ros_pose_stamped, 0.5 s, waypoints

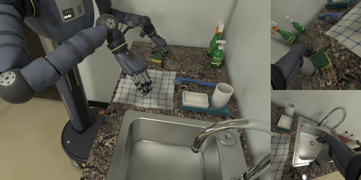R 507 -64 1138, 0 0 -100, 100 0 0, 96, tips 15 -12 123, 21 106 124, 4 106 125, -13 107 122, -28 104 102. L 338 408 941, 0 0 -100, -96 -30 0, 46, tips 15 -16 124, 21 -77 125, 4 -77 125, -13 -75 122, -27 -76 109. Base. Camera 806 -469 1589, -43 57 -70, 80 60 0
right_pose: {position: {x: 0.5074, y: -0.0644, z: 1.1384}, orientation: {x: 0.707, y: 0.707, z: 0.000, w: 0.000}}
right_gripper: {position: 0.0960}
right_thumb: {thumb_x: 0.0149, thumb_y: -0.0120, thumb_z: 0.1231}
right_index: {index_x: 0.0211, index_y: 0.1056, index_z: 0.1242}
right_middle: {middle_x: 0.0039, middle_y: 0.1063, middle_z: 0.1253}
right_ring: {ring_x: -0.0125, ring_y: 0.1067, ring_z: 0.1216}
right_little: {little_x: -0.0282, little_y: 0.1043, little_z: 0.1022}
left_pose: {position: {x: 0.3380, y: 0.4083, z: 0.9409}, orientation: {x: 0.805, y: -0.593, z: 0.001, w: 0.000}}
left_gripper: {position: 0.0461}
left_thumb: {thumb_x: 0.0155, thumb_y: -0.0156, thumb_z: 0.1241}
left_index: {index_x: 0.0207, index_y: -0.0765, index_z: 0.1250}
left_middle: {middle_x: 0.0037, middle_y: -0.0769, middle_z: 0.1248}
left_ring: {ring_x: -0.0130, ring_y: -0.0751, ring_z: 0.1216}
left_little: {little_x: -0.0272, little_y: -0.0756, little_z: 0.1088}
base: {forward: 0.0000, left: 0.0000, turn_left: 0.000}

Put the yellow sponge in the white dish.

right_pose: {position: {x: 0.5075, y: -0.0644, z: 1.1384}, orientation: {x: 0.707, y: 0.707, z: 0.000, w: 0.000}}
left_pose: {position: {x: 0.3403, y: 0.4062, z: 0.9626}, orientation: {x: 0.797, y: -0.604, z: 0.001, w: 0.001}}
left_gripper: {position: 0.0306}
left_thumb: {thumb_x: 0.0156, thumb_y: -0.0181, thumb_z: 0.1246}
left_index: {index_x: 0.0207, index_y: -0.0725, index_z: 0.1250}
left_middle: {middle_x: 0.0037, middle_y: -0.0729, middle_z: 0.1249}
left_ring: {ring_x: -0.0129, ring_y: -0.0683, ring_z: 0.1219}
left_little: {little_x: -0.0271, little_y: -0.0716, little_z: 0.1088}
